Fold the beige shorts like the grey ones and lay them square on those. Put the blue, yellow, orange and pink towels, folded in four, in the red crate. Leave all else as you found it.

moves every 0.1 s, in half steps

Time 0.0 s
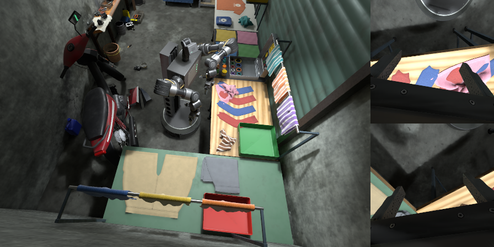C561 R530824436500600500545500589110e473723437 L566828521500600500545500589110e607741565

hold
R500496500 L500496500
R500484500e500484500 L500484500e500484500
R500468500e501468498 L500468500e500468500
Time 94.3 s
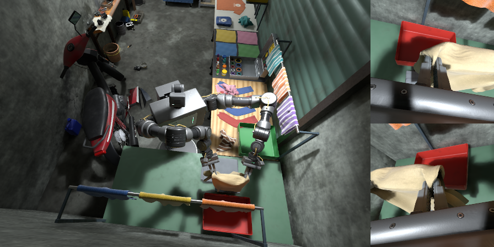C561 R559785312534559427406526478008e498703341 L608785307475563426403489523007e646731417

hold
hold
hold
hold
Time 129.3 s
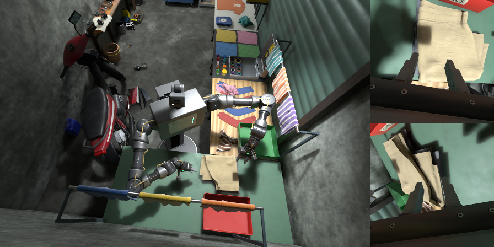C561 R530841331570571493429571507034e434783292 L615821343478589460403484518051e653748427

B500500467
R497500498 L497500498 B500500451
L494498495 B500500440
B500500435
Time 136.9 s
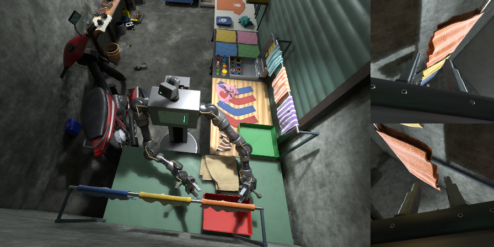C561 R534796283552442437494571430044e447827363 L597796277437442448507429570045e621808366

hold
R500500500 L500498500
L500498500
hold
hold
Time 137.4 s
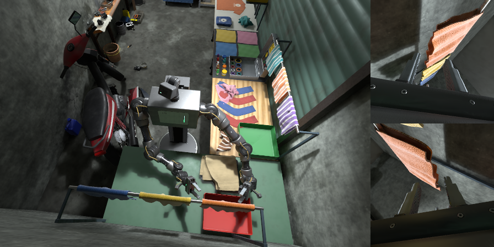C561 R534796283552442437494571430044e447827363 L598796277437442448507429570045e621808366

R501484486 L493486485500500500497
R503468472500500500495 L485472469e503486492
R504458464 L481466461500500500495e503484492
R504460464500500500492 L480466463500500500495e500486490
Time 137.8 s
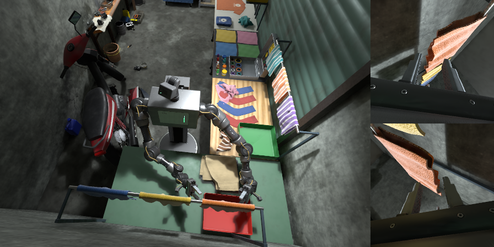C561 R535790277552442437494571429035e449824360 L595791271438442448507429570036e622806364

R505458466 L481464464e496484485
R502462467 L483466465e495488486
R502466477 L488470476e501484491
R502472487 L491476489
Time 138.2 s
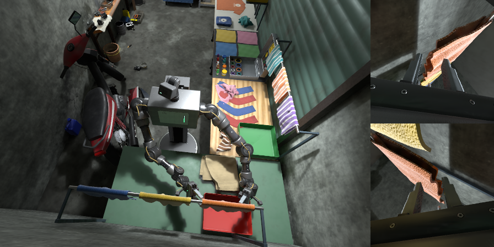C561 R536782272552442437494570429036e452817357 L592784265438442448507429570037e621804361

R501478496 L498478496
R501476498 L498476499
R501478498 L498478499
R501480498 L496478499
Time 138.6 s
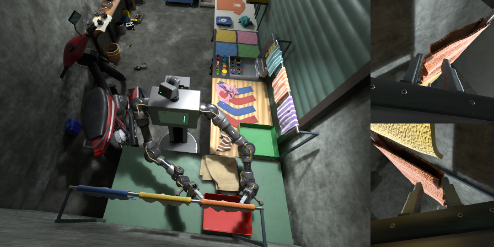C561 R536778271552442437494571429036e452815355 L591779265438442448507429570037e623800361

R501480498 L497480498
R501480498 L497482498
R502482497 L495482496
R504486495 L492484497
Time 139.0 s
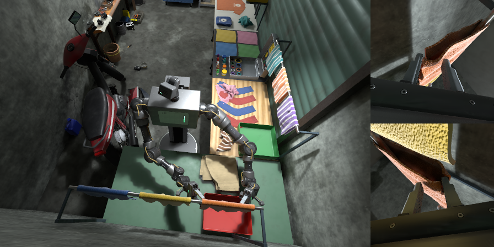C561 R537774270552442437494571429036e451814354 L590776264438442448507429570037e624797362

R505488494 L492486497
R505488494 L495488496
R504492498 L497492498
hold
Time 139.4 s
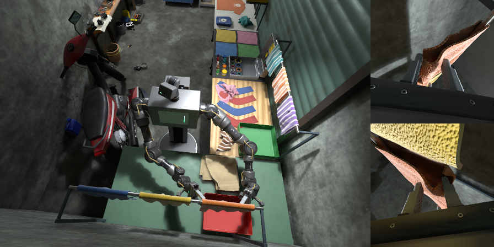C561 R538772269552442437494571429036e453812353 L590774263438442448507429570037e625796361

hold
hold
hold
hold
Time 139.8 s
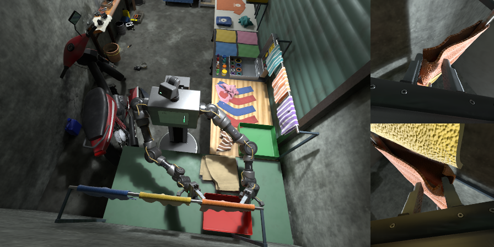C561 R538772270552442437494571429036e453812353 L589774263438442448507429570037e625796361

hold
L497502500
hold
hold
L500498500
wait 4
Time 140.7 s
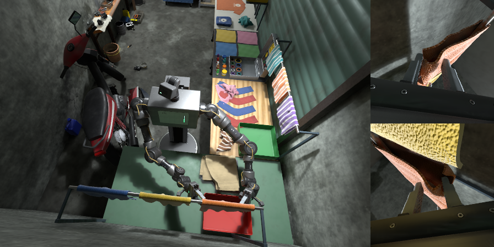C561 R538772270552442437494571429036e453812353 L589774263438442448507429570037e625796361

R500496500500500500493 L499498502500500500492
R500494503500500500490 L499496504500500500490
R500494503500500500490 L499494504500500500490
R501494506500500500490 L499494504500500500490
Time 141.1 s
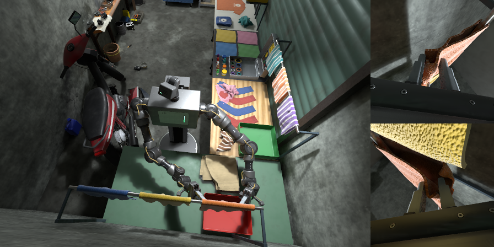C561 R538772270552442437494571430017e453812353 L589773264438442448507429570021e625795362

L498494503500500500490
R500494503500500500492 L498494503500500500491
R500494503 L498492503
R500494503500500500495 L500494503500500500494
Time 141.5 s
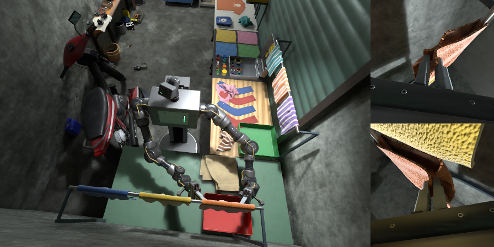C561 R538770271552442437494571430004e452811353 L589772265438442448507429570007e626794363

R500494503 L499494504500500500494
R500494503 L499494504
R500496503
hold
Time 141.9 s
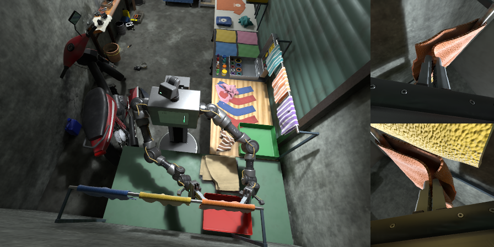C561 R538769271552442437494571430004e452811353 L589771265438442448507429570006e627793363

L498500499500500500490
hold
hold
hold
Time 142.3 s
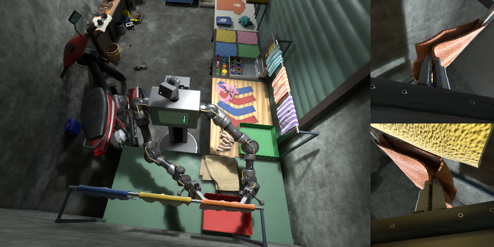C561 R538770271552442437494571430004e452811353 L589771265438442448507429570005e627794363

R500500510 L500498510
R501500518 L501498518
R502500528 L503500530
R503498537 L503500537
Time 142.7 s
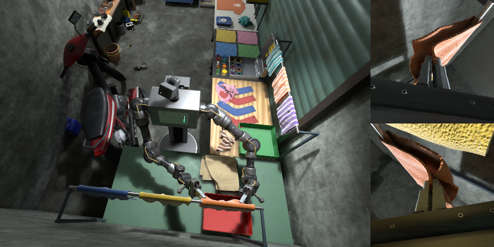C561 R539770275552442437494571430004e451813353 L589771269438442447507429570005e630792366

R502498541e485512504 L502500541
R503500540e488510503 L503498540
R502500531 L502498534
R502500524 L500500524
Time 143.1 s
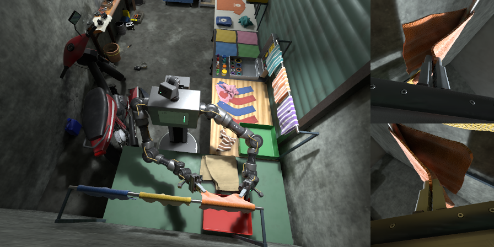C561 R539770282552442437494571430004e448815354 L590771277438442447507429570005e635790373

L499500512
R499500504
L500500500
hold
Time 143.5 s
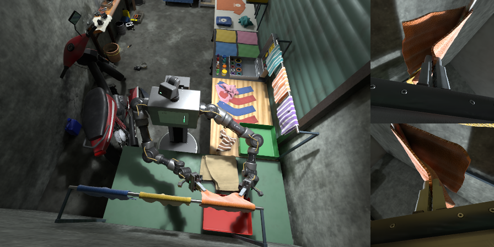C561 R539770284552442437494571430004e448816355 L590771277438442448507429570005e636789374

hold
hold
hold
hold
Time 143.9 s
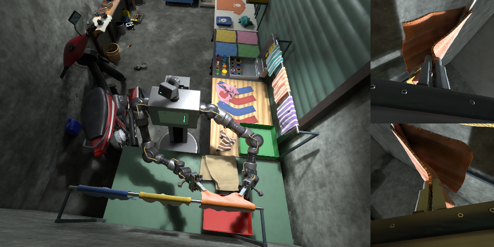C561 R539770284552442437494571429004e448816355 L590771278438442448507429570005e636789374

hold
hold
hold
hold
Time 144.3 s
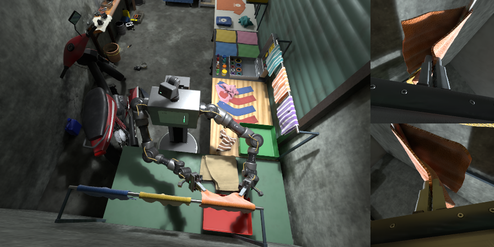C561 R539770284552442437494571429004e448816355 L590771278438442448507429570005e636789374

hold
hold
hold
hold
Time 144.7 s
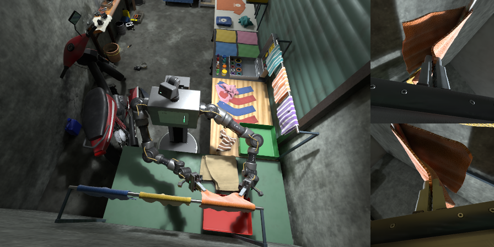C561 R539770284552442437494571429004e448816355 L590771278438442448507429570005e636789374

hold
hold
hold
hold
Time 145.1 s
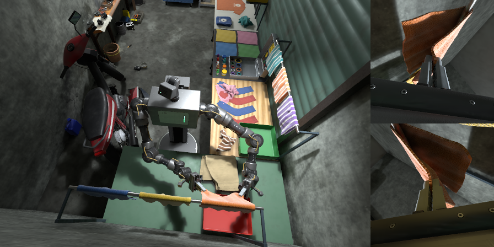C561 R539770284552442437494571429004e448816355 L590771278438442448507429570005e636789374

hold
hold
hold
R498488513503500500500 L499486514503498500500
R496474529 L499470532504498501500
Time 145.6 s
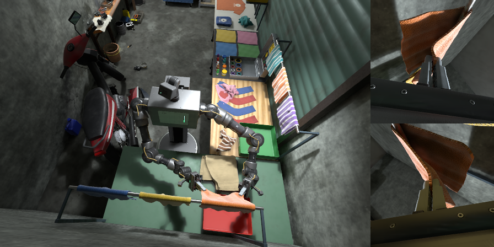C561 R539768285552443437494572430004e447816355 L590770279438443446506428569005e637788375

R492454549506500499500 L498448553506496502500
R488440558507500500500 L497434562506494505500
R488430558508500499500 L497426562509494504500
R489428549508500499500 L496424554509496504500
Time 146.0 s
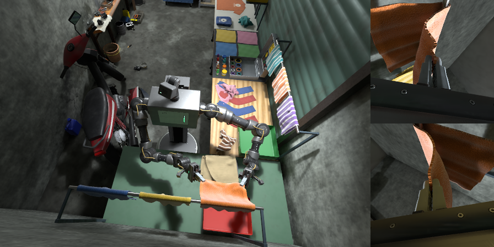C561 R537756296552446434494575434004e444816353 L590756291442444441506425566005e645778388

R493424540508500499500 L497420542508496503500
R494422532506500499500 L495418534508496503500
R494416528506500499500 L496414529508496503500
R494412525506500499500e518452479 L496410526506496502500
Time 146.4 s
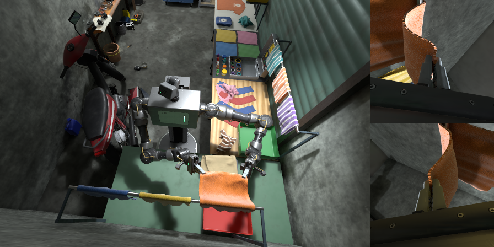C561 R536739303551449431494578438004e446810350 L589739298446446436506422562005e649769399

R497408525506500499500e522442476 L495408524506496502500
R497404520506500499500 L497406520506496502500
R497402515508500499500 L497404515506496502500
R495404511508500499500e512418474 L495404511506496502500
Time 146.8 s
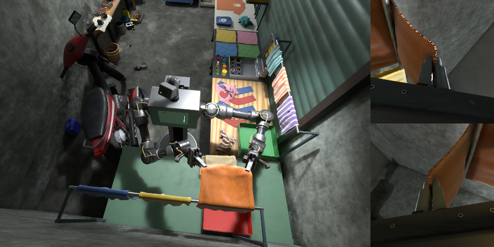C561 R535719306551452429495581442004e450798346 L588719301448447432505419559005e650764405

R491406509506500499500e495402469 L492406507507498500500
R488406503506500499500e484396471 L492406504507502498500
R487408501506500499500e479398477 L490406503507504498500
R489406502506500499500e487404483 L489406502507506498500
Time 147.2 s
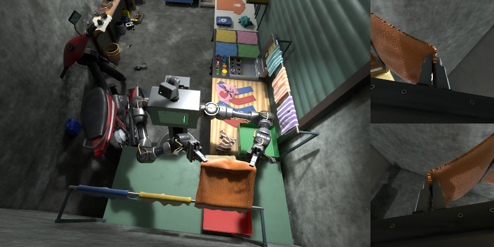C561 R533700307551454427495583445004e448777340 L586700302447451431505417555005e650762402

R489406502506500499500e493416492 L489406502505504496500
R489406502507500500500e501422498 L489406502505504496500e483474448
R488408503e499424502 L489406502506506495500
R488404503504500501500e494414505 L488404503506506495500
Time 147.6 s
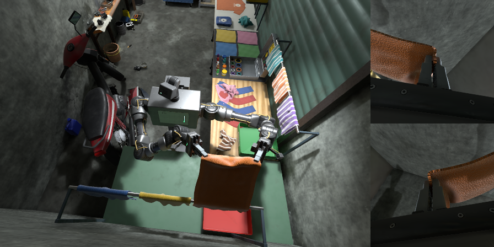C561 R531681307550457425495585448004e448760340 L584681302442455432505415552005e646757391

R486404502506500499500e497412510 L486406502505504496500
R486406502506500499500e504414515 L486406502504502498500
R488408503504498501500e506420519 L487406501504502498500
R488406503e502414524 L489406502
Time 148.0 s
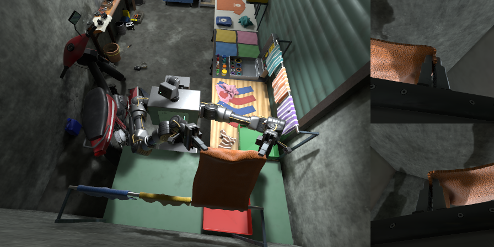C561 R529661308551459424496587451004e448742342 L582661302440458432504413549005e640746379

R486406502503500500500e500408530 L486406502503500500500
R483406503e500408534 L486406502504498501500
R485404504503500500500e508416540 L486406502
R485408504503500500500 L486408502
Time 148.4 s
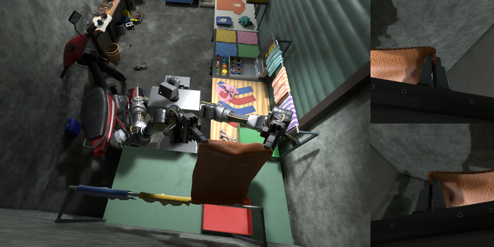C561 R526642308551461423496588452004e448723349 L579642303440460431504412548005e631730373

R489426505503500500500 L488426503502500501500
R492444501 L492444501
R497472500 L497470500
R498492499
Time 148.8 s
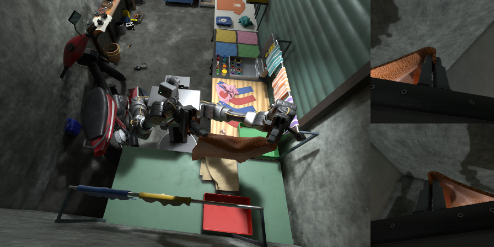C561 R525632308551461423496588453004e450714356 L577632303440460431505412547005e624719372

R500500497
hold
hold
L499498502501500498500
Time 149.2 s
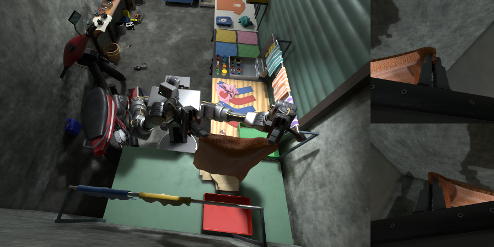C561 R525632308551461423496588453004e450714356 L578632303440460431505412547005e624719372

hold
hold
hold
R500500500
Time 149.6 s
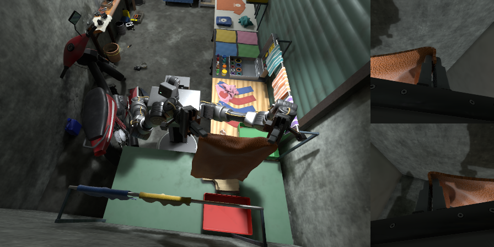C561 R525632308551461423496588453004e450714356 L578632303440460430504412547005e624718372

hold
hold
hold
hold
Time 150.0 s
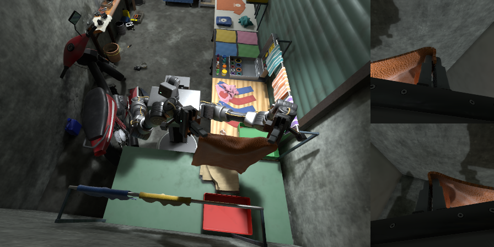C561 R525632308551461423496588453004e450714356 L578632303440460430504412547005e624718372

hold
hold
hold
L499500502
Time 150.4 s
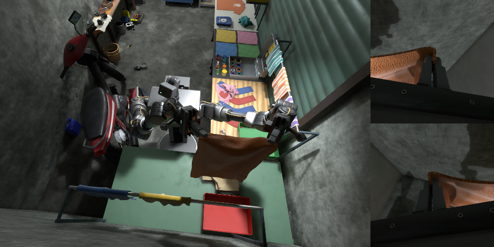C561 R525632308551461423496588453004e450714356 L578632303440460430504412547005e624718372

hold
hold
hold
hold
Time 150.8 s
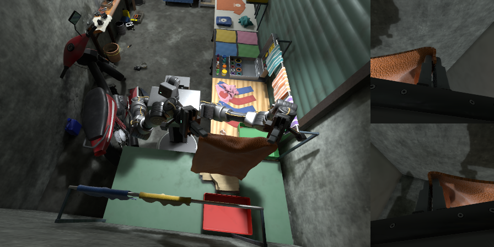C561 R525632308551461423496588453004e450714356 L578632303440460430504412547005e624718372

hold
hold
hold
hold
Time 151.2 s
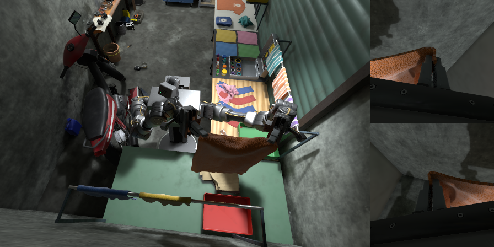C561 R525632308551461423496588453004e450714356 L578632303440460430504412547005e624718372

hold
hold
hold
hold
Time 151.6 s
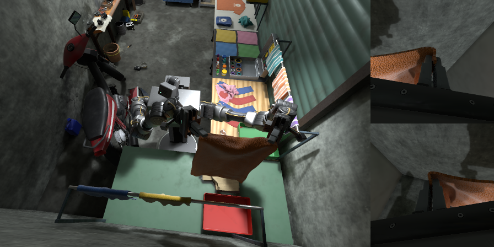C561 R525632308551461423496588453004e450714356 L578632303440460430504412547005e624718372

hold
hold
hold
hold
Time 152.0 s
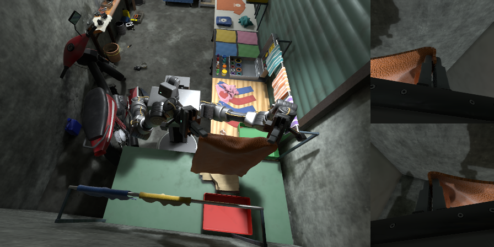C561 R525632308551461423496588453004e450714356 L578632303440460430504412547005e624718372

hold
hold
hold
hold
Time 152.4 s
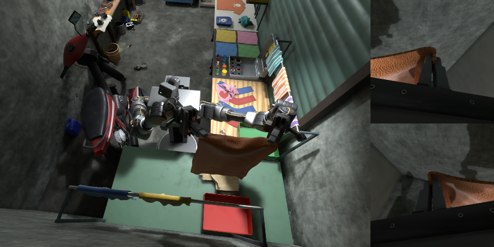C561 R525632308551461423496588453004e450714356 L578632303440460430504412547005e624718372

hold
hold
hold
hold
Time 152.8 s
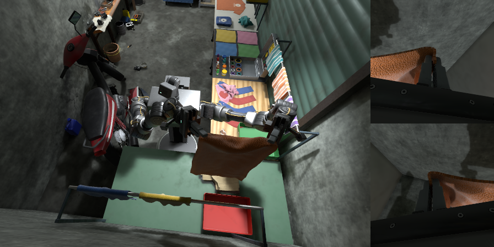C561 R525632308551461423496588453004e450714356 L578632303440460430504412547005e624718372

hold
hold
R488516503507500500500e489504495 L486516505507498500500
R474536506516498499500e479510487 L473536510514498501500
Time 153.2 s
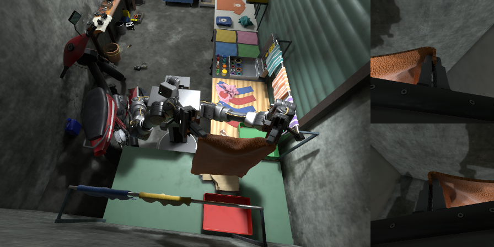C561 R524635308551463422496589456004e450714355 L576635303441462429504410544005e624719372

R453556510523496499500e473520480 L455556517523496499500
R442572512528494498500e469518482 L443572520530496497500
R436580513531496498500e467508488 L438580524532496496500
R437582516533496499500e465494497 L437582526532496496500
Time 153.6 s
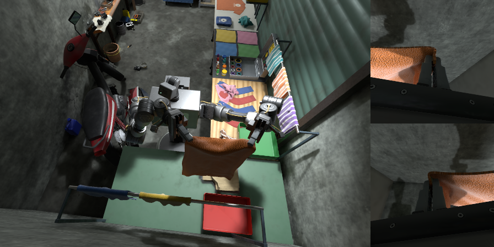C561 R512650311553478418499596473004e443718351 L565649308443478421502403525005e626721374

R440578518533496499500e449476505 L440580528532496496500
R443578518534494500500e399450523 L440582528532496496500
R438582517534496500500e363440536 L438582527531496498500
R432586515536496501500e361450542 L436582527530496500500e492476514
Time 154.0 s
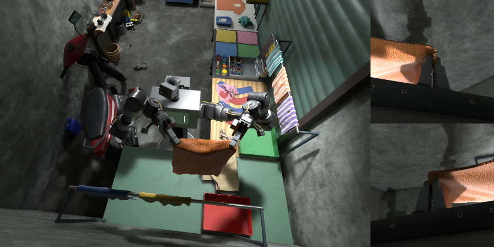C561 R500666315555495417500600494004e424711354 L553667313445496416501400504005e625719374

R432586515534494500500e383470538 L434578529530496500500e496466529
R437584519533494502500e396486533 L439580530530496500500e492462534
R443582520530494502500e405494535 L442580529530496500500e488460531
R443582520530496502500e407498539 L444582529530496500500e481460523
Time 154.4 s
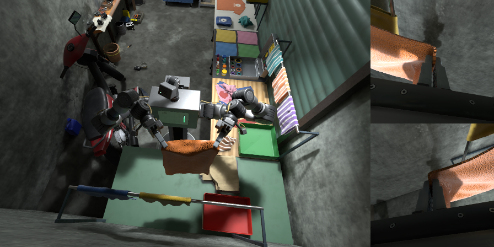C561 R487683318558513420500599516004e401707361 L540683319448513416501401484005e624711380

R440580521532496501500e408500542 L442580529530496500500e473462507
R437580521532494501500e406504548 L438582531530496500500e468460504
R437580521530494500500e409508550 L436580530530496500500e465458507
R439580522529494501500e415514552 L439580530530496500500e462462502
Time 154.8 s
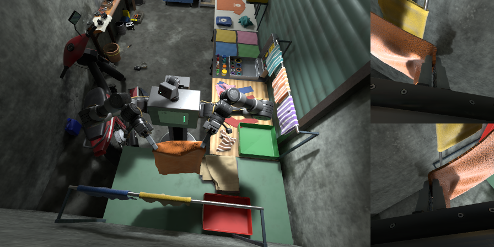C561 R474700323561530426499593536004e382708371 L528700325451531418502407464005e618704382

R441582524529496501500e425522542 L439580532532496501500e455466490
R441580524528496503500e431526541 L440582531530496502500e453470483
R441580524528496503500e438532534 L439580530528498503500
R440580525528496503500 L439580530528498503500
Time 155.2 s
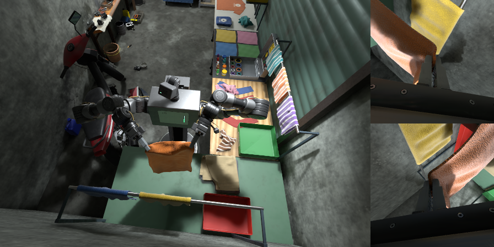C561 R462717328562544435496584554004e367714379 L515717331452546425505416446005e609697379

R441580524528496503500 L439578532528498503500
R441580524528496503500 L439580532529498501500
R440578525528496503500 L440580531527498500500
R440578525528496503500 L440580531526498502500
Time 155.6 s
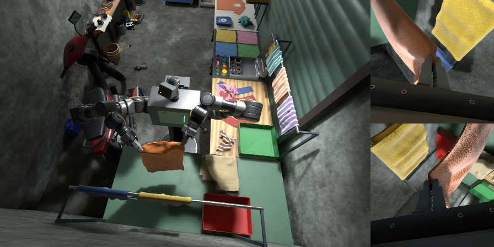C561 R449733333563556446494572569004e356724384 L502733338453559434507428431005e596693373

R440578525528496503500 L439578532528496503500e434488472
R442578525528498503500 L440576531528496503500e432492471
R452564522523498502500 L451562526523498502500e443496473
R465546517516498502500 L463546520516500502500
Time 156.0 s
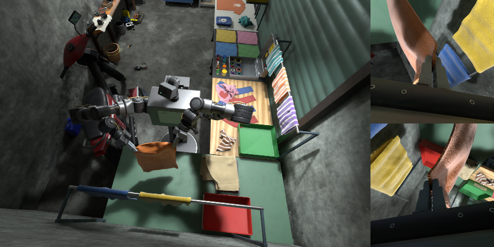C561 R439747337563565457492561579004e348734389 L492747343454568443509440421005e583691367

R484524508509498501500 L485524511509500501500
R498508503 L498508503
hold
hold
